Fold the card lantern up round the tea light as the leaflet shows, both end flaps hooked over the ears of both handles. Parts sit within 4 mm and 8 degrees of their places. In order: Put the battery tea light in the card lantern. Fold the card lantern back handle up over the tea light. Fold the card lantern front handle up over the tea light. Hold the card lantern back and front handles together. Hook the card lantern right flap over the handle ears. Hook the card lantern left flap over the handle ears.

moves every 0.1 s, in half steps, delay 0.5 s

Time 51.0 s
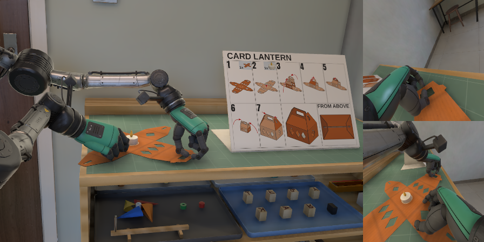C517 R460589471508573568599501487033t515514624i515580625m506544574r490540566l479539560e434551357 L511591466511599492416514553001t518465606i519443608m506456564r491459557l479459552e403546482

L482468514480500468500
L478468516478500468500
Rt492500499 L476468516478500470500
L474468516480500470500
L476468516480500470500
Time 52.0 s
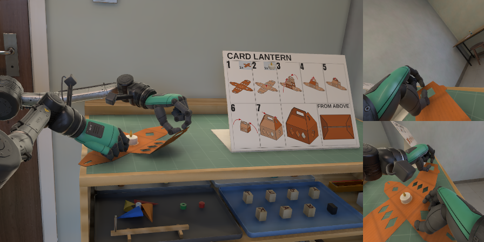C517 R460589471508573568599501487033t515514624i515580625m506544574r490540566l479539560e434551357 L504573470559572462439570537001t518466607i519444607m506455562r490457556l478458551e382564484

L502500498t501493496i501506497
Rt493501499 L502502496502500502500t500498499i500501499
L508508490506500512500t500501500i500499500
L512512482512500520500t500502500i500498500
L518516476518500528500t500503500i500498500
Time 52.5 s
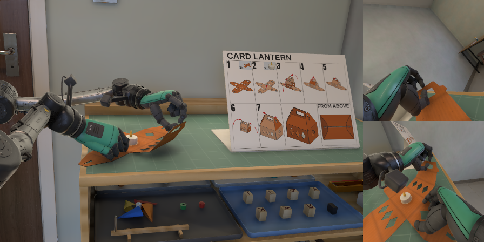C517 R460589471508573568599501487033t515514624i515580625m506544574r490540566l479539560e434551357 L504572471563567460443574535001t518466607i519444607m506455562r490457556l478458551e381565482

Rt492501500 L518518474520498530500t500507501i499492500m500501505r500501502l500501501
L516520476520498530500t499510500i498488500m500502507r500502506l500502505
L512520478520500530500t499509500i498489500m500502507r500502504l500501504
R500510498 L508520482520500532500m500500506r500503504l501501506
L504520486520500532500t500501499m500499505r500502504
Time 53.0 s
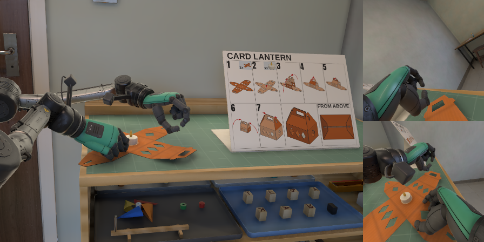C517 R460589471508573568599501487033t515514624i515580625m506544574r490540566l479539560e434551357 L505574468554577465435564540004t518467607i519442607m506455562r490457556l478458551e384563484

L502522488520500532500l501501504
L502520488520500532500
L502522488520500532500r500499501
L502524490520500530500r500499501
L500528494520500530500r500499501
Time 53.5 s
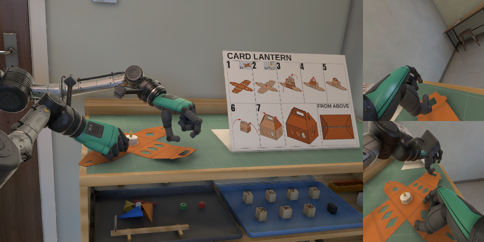C517 R460589471508573568599501487033t515514625i515580625m506544574r490540566l479539560e434551357 L507580463531593480421536549020t517478607i517429607m506457573r490461563l479461558e392556486

L500530496518500532500
L498532500518500532500r500500501
L498532500518500530500
L498522502514500518500
hold
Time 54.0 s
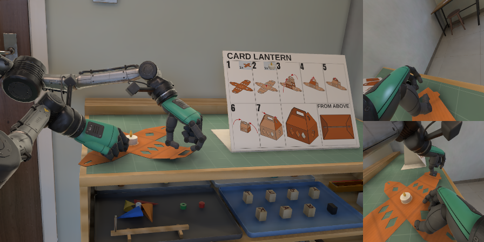C517 R460589471508573568599501487033t515514625i515580625m506544574r490540566l479539560e434551357 L506588461502600499415502552020t517477606i517429607m506456574r490460565l479461560e402547483

hold
Rt493500499
hold
Rt493500499
hold
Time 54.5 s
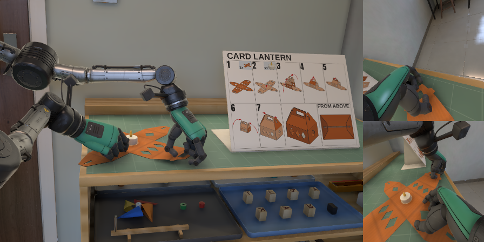C517 R460589471508573568599501487033t515514625i515580625m506544574r490540566l479539560e434551357 L505593462485598509416482551020t517477606i517429607m506456574r490460566l479461560e410539477

L496498502t500495500i500505500
L486496508
L480490512i500505500
L480482512i500500501
L484468510t500499500i500499500
L486460508498500500500t500498500
Ri500499501 L484452510498500498500t500497500
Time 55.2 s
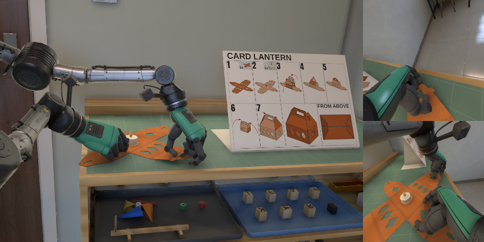C517 R460589471508573568599501487033t515514624i515580625m506544574r490540566l479539560e434551357 L504592462485598509416483551016t517475606i517431607m506456574r490460566l479461560e409540478

L480448512498500498500t500497500
Rt494501500 L476446516496500498500t500497500
L476448516496500498500
L476452516496500498500
L478458516496500498500i500502499
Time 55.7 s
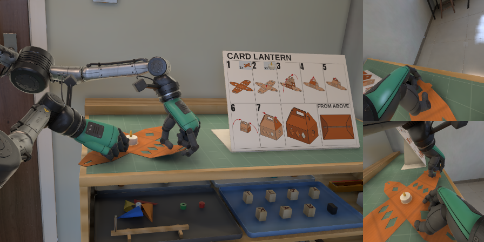C517 R460589471508573568599501487033t515514624i515580625m506544574r490540566l479539560e434551357 L500585464486599509416484551012t517471606i517431608m506456574r490460566l479461560e405543484

Ri499500499 L478462516i500501499
L480462516494500500500t500503500i500501499
L484468512t501495497i502509497m500500499r500499499l500500499
L492484508t502487493i503516493m500500497r500500497l500500497
Lt503481490i504519490m500500497l501500497
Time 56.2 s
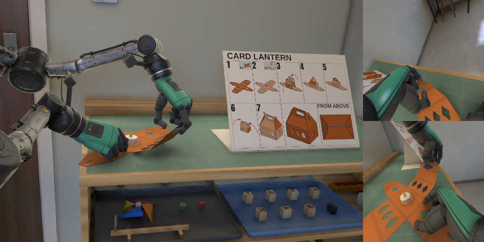C517 R460589471508573568599501487033t515514624i515579626m506544574r490540566l479539560e434551357 L494572468489599506415487551009t517468606i517431608m506457574r490460566l479461560e401544490

Lt501487493i502512493m500500497r500500497l501499497
Lt501488494i502511495m500500497r500500497l501499497
Rt495501500i500500501 Lt501488494i502512495m500500497r500500497
Lt502487492i503514493m500500497r500500497l500500498
Lt502485490i503516491m500500497r500500497l500500498
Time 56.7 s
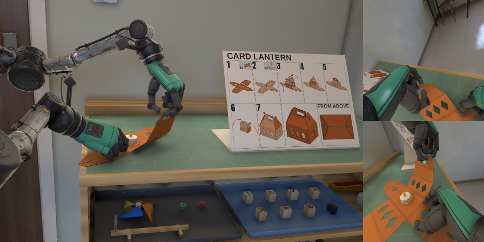C517 R460589471508573568599501487033t515514624i515579625m506544574r490540566l479539560e434551357 L490566471489599503415489552000t519460602i519443603m506457572r490460564l479461558e399544493

Lt502484489i503517490m500500497l500500498
Lt502483488m500500497r500499498l500499498
Lt502482487i504518488m500499498
hold
L498500502500500498500m500499499r499499499l500499499
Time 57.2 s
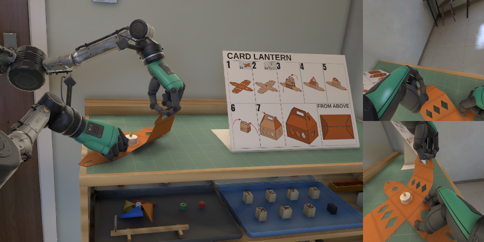C517 R460589471508573568599501487033t515514625i515579626m506544574r490540566l479539560e434551357 L490566471489599503415489552000t519457604i519444605m506456567r491460559l479460554e399543493

L476490516500500496500
Ri500501499 L450482532500500494500
L428482546498500490500r500498499
L420490549496500488500
L416508551496500490500
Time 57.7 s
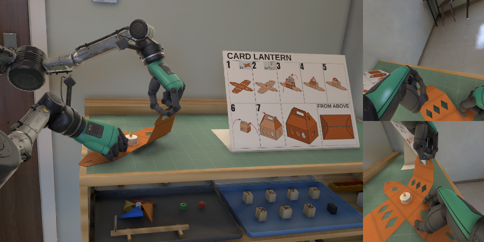C517 R460589471508573568599501487032t515514625i515579626m506544574r490540566l479539560e434551357 L490566471489599503415489552000t518458605i519445606m506456564r491459557l479459551e399544493

L416524551496500494500e400522545
L422542550498500498500
L428548546
Rt495500499 L432548542500500498500
L438540540498500494500
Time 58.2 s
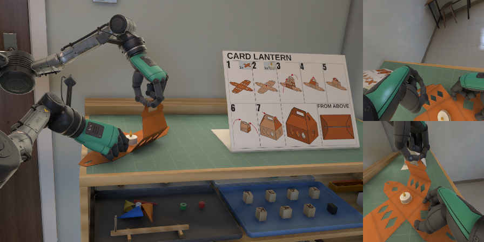C517 R460589471508573568599501487033t516514625i515580625m506544574r490540566l479539560e434551357 L474562480499600502414498552000t518458605i519445606m506455563r490457556l478458551e382550503

L458524528
Ri500500501
Ri500499501
L504502500
R500510500
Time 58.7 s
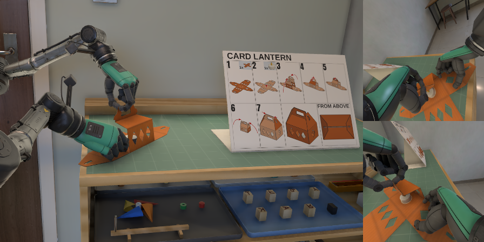C517 R460589471508573568599501487033t516514624i515580625m506544574r490540566l479539560e434551357 L456572491503600500415503552000t518458605i519445606m506455563r490457556l478458551e358554510

Rt495501500
hold
hold
R500512500i499500500 L520484492t501489493i502511493
L536468482500500502500t500499500i500501500
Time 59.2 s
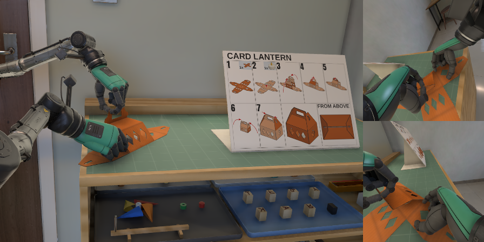C517 R460589471509573568599500487033t516514624i515579626m506544574r490540566l479539560e434551357 L454574492503600500415503552000t518458605i519445606m506455563r490457556l478458551e355554511

R500510500 L550456474498500500500t500501500i500499500
L552458472498500496500t499502500i499498500
L546456474498500492500t500503500i500497500
Rt495501500 L534454478496500490500t500503500i499497500
L516454490496500488500t500509500i499492500m500501504r500501502l500501501
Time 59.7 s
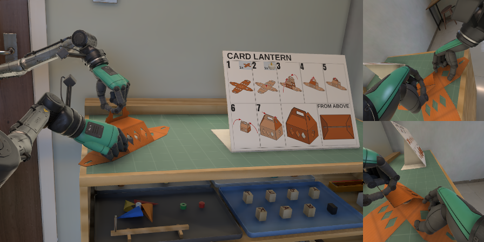C517 R460589471509573568599500487033t515514624i515579626m506544574r490540566l479539560e433551357 L457570491503600500415503552000t519458605i520445607m506455563r490457556l478458551e359553511

L498458502494500484500t499515501i498487501m500500506r500502506l500502505
Rt495501500 L472464518492500476500t498517502i498485501m500500506r500501504l500501504
Ri499500499 L456474528490500472500t499511501i499491501m500500506r500503504l501502504
L464486522494500480500t499506500i499496500m500501505r500502504l501501504
L486496510l501500504
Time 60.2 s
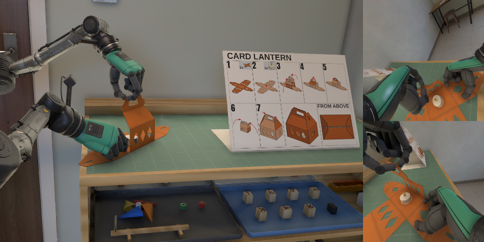C517 R460589471508573568599500487033t515514624i515579626m506544574r490540566l479539560e434551357 L467558485511599497415510552004t518466605i518437607m506456565r490458557l478459551e370552509

Lm500500502
Ri501500500 Lr500500502
Rt495500500 Ll500500501
Lt500501501i500499502m500500501r500499501
Lt501505508i500493510m499499511r500501505l500501501
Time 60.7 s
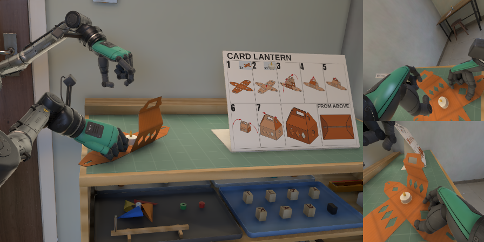C517 R460589471508573568599500487032t515515625i514579625m506544574r490540566l479539560e434551357 L461553489526596493418526551024t517480606i516426608m506457573r490461564l479461558e358554510

Ri500500501 Lt503515516i501481517m498491532r499498526l501503513
Lt499525515i503476513m498463546r497473550l499491538
Lt499525508i505482505m498441536r497440548l493458546
Lt498516501m500450516r499442526l491438527
Lt498507499i502495499r500467505l495451504
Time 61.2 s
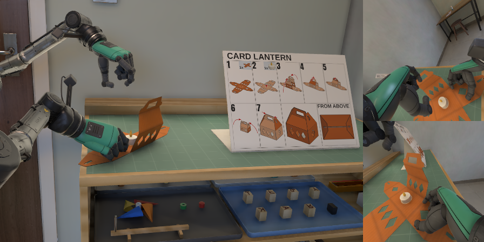C517 R460589471508573568599501487032t516515625i515579625m506544574r490540566l479539560e434551357 L461553489525596493418526551028t517482609i516423612m506457578r490461567l479461560e358554510

Lm500491499r500485498l499474493
Rt495500499 Lr500491498
Ri499501499 L484506508498500492500t500495501i500510501m500506500r500503499l501513504e472516490
L454516522496500480500t500489501i500512501m500512500r500511500l501507503e422532478
Rt496500499 L428526534494500468500t500487501i500512500m500512500r500512500l500504502e384542459
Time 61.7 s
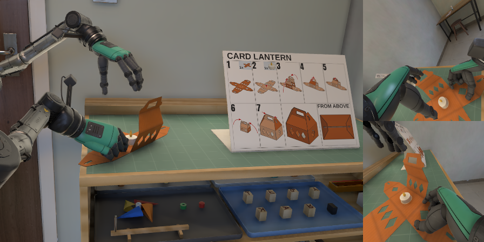C517 R460589471508573568599501487032t515514625i515579626m506544574r490540566l479539560e434551357 L461553489525596493418525551096t516512623i521396625m504397626r488402623l471406607e358554510

L418526537494500464500t500487500i500512500m500512500r500511500l500502502e376542439
L418526539496500466500t500488500i500513500m500512500r500511500l500510502e389540421
Rt496500500 L420528540496498466500t500487500i500513500m500512500r500511500l500515502e405534411
R500510498i500500501 L420530540496498466500t500488500i500510500m500512500r500512500e419530406
L418530538496500466500t500491500i500505500m500505500r500505500l500504500e437526404
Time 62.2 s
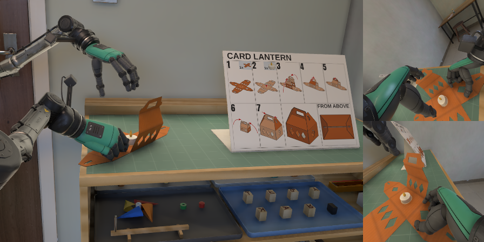C517 R460589471508573568599501487033t515514624i515579625m506544574r490540566l479539560e434551357 L454555492537592490422537550081t515502624i521407625m504405625r488406622l472406607e346559506

L422532536496500466500t500498500i500503500m500505500r500505500l500503500
Rt495500500 L432538532494500468500t500498500m500503500
Rt495500501 L446546524494500472500t500493499i500505499m500503499
L462556514496500480500t500499500i500501500m500501500e484502458
L474564506498502484500t500494499i500503500m500502500e476492482
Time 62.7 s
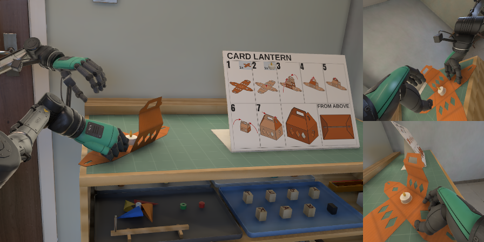C517 R460589471508573568599500487033t516514624i515579625m506544574r490540566l479539560e434551357 L434561501563576487437561548045t515483624i521424625m504422625r488422622l472421609e322568484

Rt495500500 L482566504498502488500t500502500i500498500m500500501e478488496
L488560504496500488500i500498500e490496494
Ri499501500 L492550502498500490500m500499500e498500496
L496536500498500494500e498500500
Le498498504
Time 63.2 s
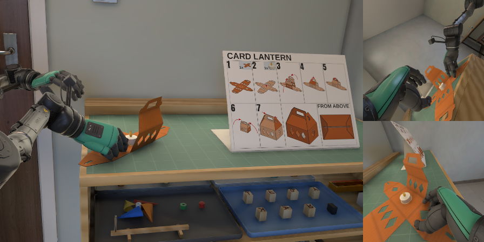C517 R460589471508573568599501487032t516515625i515579626m506544574r490540566l479539560e434551357 L422572506579560485452575545037t515479624i521427625m504426625r488425622l472423609e316569469

hold
Rt495499499i499501499
hold
hold
hold
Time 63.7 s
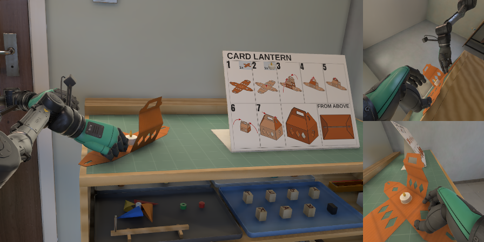C517 R460589471508573568599501487032t516515625i515579626m506544574r490540566l479539560e434551357 L419583507583553484458579544040t515481624i521426625m504425625r488425622l472423609e315569468

L506522502t500498501i500502501m500503500r500503500l500502500
L510540502502502500500t500496500i500504500m500505500r500506500l500504500
Ri500500501 L516544504t500495500i500505500m500505500l500504500
L520534506t500495500i500506500m500505500r500506500l500504500
L524520508i500505500m500505500r500506500l501505500
L524508508t500496500i500505500m500505500r500506500l501505500
L522494508t500496500i500506500m500505500r500506500l500505500
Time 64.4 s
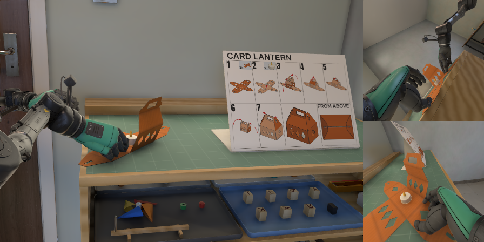C517 R460589471508573568599501487033t516514624i515580625m506544574r490540566l479539560e434551357 L420585507583554484457579544038t515480624i521427626m504427625r488427622l472424609e316570469

L516486506t500496500i500505500m500505500r500506500l500505500
Rt495500500 L512476504494504504500t500496500i500506500m500505500r500506500l500505500
L506472504486508510500t499496500i500506500m500505500r500506500l500506500
L504470504480512516500t499495500i500506500m500506500r500506500l500506500
Rt495500500 L502470502476516520500t500495500i500506500m500506500r500506499l500506500
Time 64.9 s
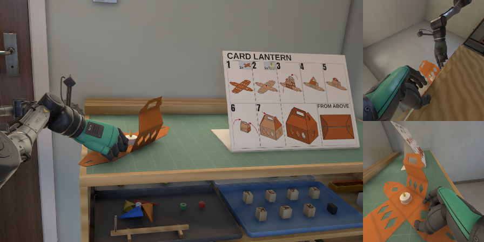C517 R460589471509573568599500487033t516514624i515579626m506544574r490540566l479539560e433551357 L425591508583553483458579545023t515473624i521435625m504435625r488436622l473432609e322571471

L504470502474516520500t500495500i500506500m500506500l500506500e500480554
L504474502474516518500t500494500m500505500r500502500l500505500
L502484502484510512500t500494499
L502494502t501492497i500507497m500502498r500504500l500506500
Ri499501499 Lt503478490i499515493m500505496
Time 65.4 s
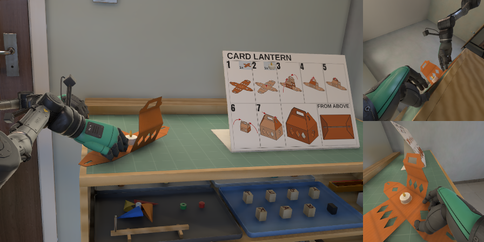C517 R460589471509573568599500487033t516514624i515579626m506544574r490540566l479539560e433551357 L427585509577558473454580539008t515467625i521444626m504444626r488446622l472441610e322569479

Lt505466481i498521489m501509494r501505497
Lt505463479i497522489r501506497
Ri500501500 L498498502
Lt504465481
L504490500504498508500i497523488r502507497
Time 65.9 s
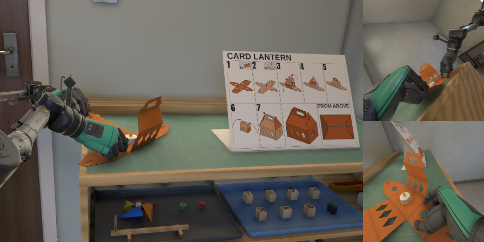C517 R460589471508573568599500487033t516514624i515579625m506544574r490540566l479539560e433551357 L427581508568561458449579533000t515462624i522449625m504450624r487450622l472450610e322567486

L510476494510498520500
L516464490516498530500
Ri500501501 L520460486520498532500
L526458484520498532500
Ri500500501 L530456480518498530500
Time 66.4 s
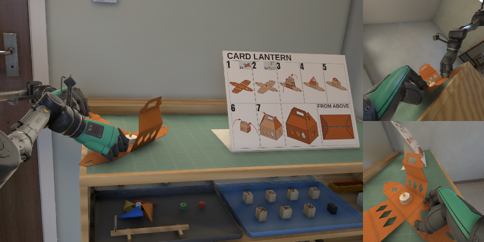C517 R460589471508573568599501487033t516514624i515580625m506544574r490540566l479539560e433551357 L427581508567561458449579533000t515460623i521449626m505450624r487450622l472451610e322566486

Rt495500500 L538456474514498526500
L548458470512500520500t505465480m500507496l501502499
L554464466504500508500e536470550
Ri499500499 L556472466494498490500
L552484468484498476500
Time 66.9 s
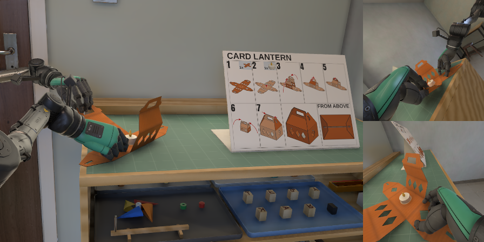C517 R460589471508573568599500487033t516514625i515580626m506544574r490540566l479539560e433551357 L432571505548583471429556543000t515460624i522450625m505451624r488451622l472451610e319556499

R500510500 L546496474480498468500
L532502482482498474500m500507497r501507496l502502499
Rt495500499 L516504490
L506502496496500494500
hold
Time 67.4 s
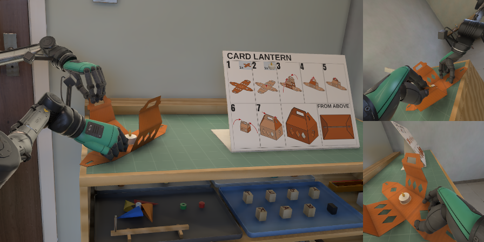C517 R460589471508573568599501488033t515514625i515579626m506544574r490540566l479539560e434551357 L443563498544586473427552545000t515460623i522450625m505451624r488451622l472451610e326552508

Rt496500500
hold
L500504500498498500500t503473487i497517492m500505498r501505497
L494508496498492492500t501490497i499506498m500502499r500502499l500501500
L490512494498486486500t500501500i500499500m500499500r500499500l500499500
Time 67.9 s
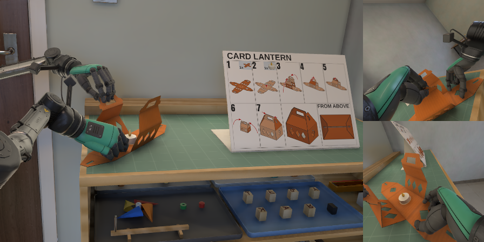C517 R460589471508573568599501487033t515514624i515579625m506544574r490540566l479539560e434551357 L449563495556575466436566540000t515460623i522450625m504451624r487451621l472451609e329559503

L492510494498488484500t500501500m500498500r500499500l500499500
L500504496500494488500t500501500i500497500m500498500r500499500l499498500
Rt496500500 L506500496502496490500t500501500i500497500m500497500r500498500l499498500
Ri500499501 L508498496502496492500t500504499i500493500m500493500r500493500l501495499
L508500494502496492500t501511499i500487500m500487500r501489500l503484499
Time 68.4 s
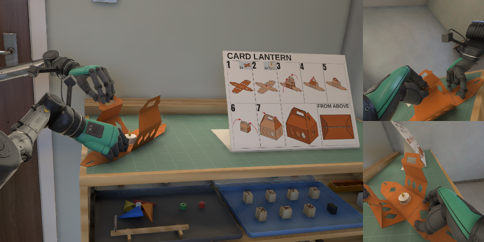C517 R460589471508573568599501488033t515514624i515579625m506544574r490540566l479539560e434551357 L448564494561572468438569537000t515462624i522450626m504450625r487450622l472450610e326561498

L508500494504498494500t501517499i499484500m500484500r501486500l504476498
L512500494506498494500t501523499i499482500m500483500r500485500l502482499
L516500496506496496500t500526499i499483500m500484501r500484500l500483499
L520498500506496498500t500527498i500483500m500482501r500481500l499485500
Ri500501499 L524496502506496498500t501527497i500483500m500482500r500484501l500488499
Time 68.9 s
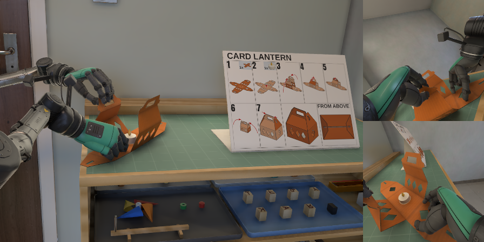C517 R460589471508573568599500487033t515514624i515579626m506544574r490540566l479539560e434551357 L449564493569566472443574535018t515471624i522438625m504439625r488440622l472436610e326565492

L530494504506498500500t502524496i500483500m500482500r500481500l500490497
L534494506506496502500t502520494i500486500m500482500r500484499l500489496
Rt496501500 L538494508508496502500t500511495i500491499m500486499r500485499l500490496
L538492508508496502500t498504497i500493498m500492499r500490499l500494497
L538492508508498502500t499498501l499496498
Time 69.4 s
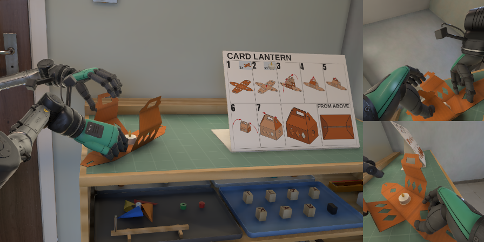C517 R460589471508573568599500487033t515514624i515579625m506544574r490540566l479539560e434551357 L453563492572566478444574538088t516513621i521410626m504410626r488412623l473409608e328565493

Rt496500500 L538494510508498502500t500494503r500498500
L540494510508498502500t501491504i500499500e534488524
L542496512506496502500t500490504e536488524
Ri499499500 L542496510504498502500t499490504e536490518
L538498510502498504500t499491503e536494512
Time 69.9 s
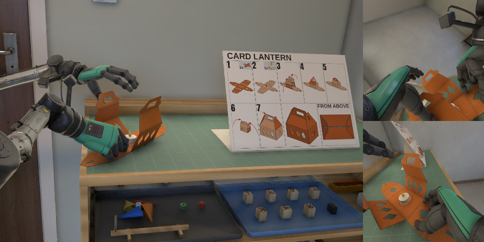C517 R460589471508573568599501487032t516515624i515580625m506544574r490540566l479539560e434551357 L461561494571569483442570541096t517528616i521395624m504394625r488394621l473399604e335564498

L528496506t500493502
Ri500500501 L518496502502500502500t500494502
L512496498t498495501
L508496496t498495501
L508496496500500502500
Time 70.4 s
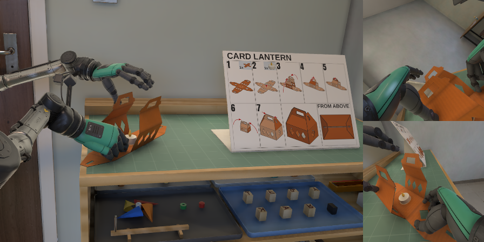C517 R460589471508573568599501487033t515514624i515579625m506544574r490540566l479539560e434551357 L471560497569571488439567543096t517514622i521394624m504393625r488393622l472396602e345561503

L508496496
L508498496
L508498496500500502500t500503500
Ri500500499 L508496496t500504499
L508496496
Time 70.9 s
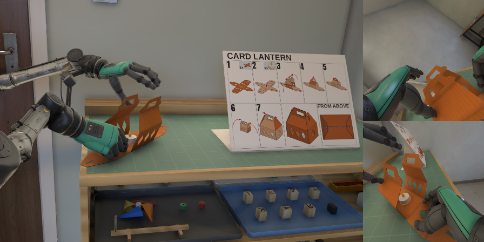C517 R460589471509573568599500487032t515514624i515579626m506544574r490540566l479539560e434551357 L474559496568572489438565544096t515507624i521394624m504393625r488393622l472396602e348560504

L508498496500500502500t500503499
L510498496500500504500
L512498496502500508500t500502500
L512500496502500512500
L512500496502500514500
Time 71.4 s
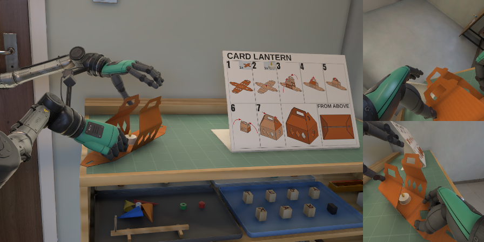C517 R460589471508573568599501487032t516514624i515579625m506544574r490540566l479539560e434551357 L476558495567573489437564544096t515510623i521394624m504393625r488393622l472396602e350560505

L512502498502500516500
L512506498504500522500t500499500
Ri499501501 L514508498504498530500t500498500
L514510498506498534500
L514512500506500534500
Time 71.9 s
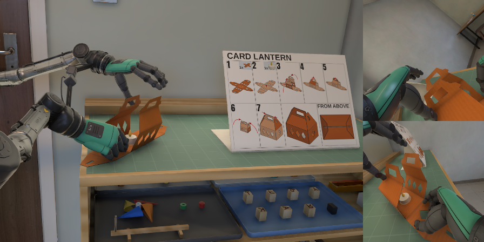C517 R460589471508573568599501487032t516514624i515579625m506544574r490540566l479539560e434551357 L478558494561578490433559545096t515513622i521394624m504393625r488393622l472396602e354557507

Rt496499500 L512512500506500532500t500500501
Ri500501500 L510512500506500530500
L510512500504500528500
L508512500504500526500
Ri500502499 L506506498502500516500
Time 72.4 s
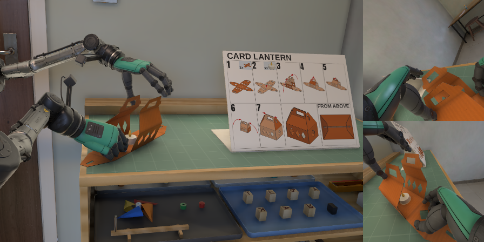C517 R460589471509573568599500487032t515514625i515579626m506544574r490540566l479539560e434551357 L481561494540591494420538546096t515511622i521394624m504393625r488393622l472396602e364552511

Rt496499499 L502502500502500506500
hold
hold
Lt501500499
Rt495500500
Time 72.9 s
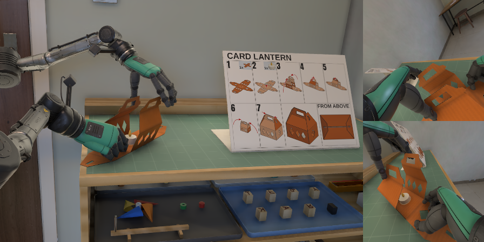C517 R460589471508573568599501487033t516514625i515579625m506544574r490540566l479539560e434551357 L482564494518598497414517547096t515512623i521394624m504393625r488393622l472396602e374547511

Ri499501501
R500510500 Lt500500501
hold
hold
L502502500
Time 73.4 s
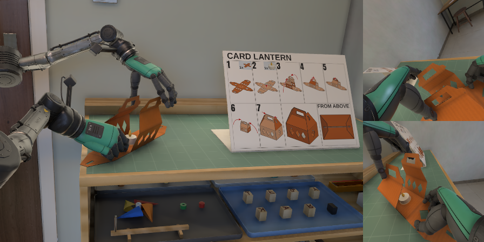C517 R460589471508573568599500487033t516514624i515580625m506544574r490540566l479539560e434551357 L482564494518598498414517547096t515512622i521394624m504393625r488393622l472396602e374547511

Rt496501500
Ri500501500
hold
Lt500493502i500502501m500503500r500502500l500502501
L498502504492500504500t500490501i500505501m500506500r500505500l500503502
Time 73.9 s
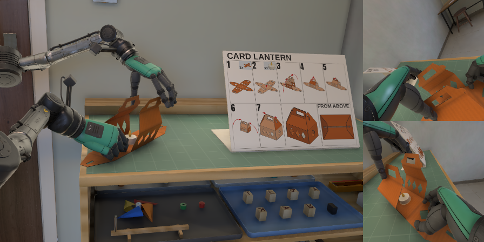C517 R460589471509573568599500487033t515514624i515579626m506544574r490540566l479539560e433551357 L482564494518598498414517547096t515512623i521394624m504393625r488393622l472396602e374547511

L496502508486502508500t500492501r500505500
Rt495501501 L494500510488502508500t500495500i500506500m500506500r500505500
L496500508t500495500i500506500m500506500r500505500l501503502
L494502506t500495500i500506500m500506500r500505500
L494502506t500495500i500506500m500506500r500505500l500503501
Rt495500499 L494502506t500494500i500506500m500506500r500505500
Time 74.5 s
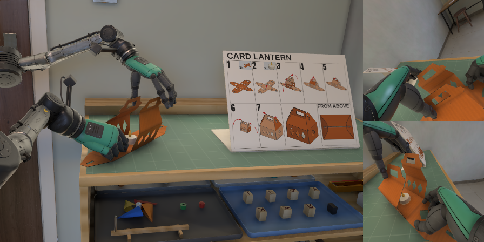C517 R460589471509573568599500487033t516514624i515580626m506544574r490540566l479539560e434551357 L481564494516599493413517547090t515504624i521399625m504399625r488398622l472398604e375547511

Ri499500500 L496502504t500494500i500506500m500505500r500505500
R500510500 L496502504t499495500i500506500m500505500r500505500l500503502
L496500504t499495500i500506500m500505500r500505500l501508503
L494502506t500495500i500506500m500505500r500505500l501513503
L494502506i500506500m500505500r500505500l500501501
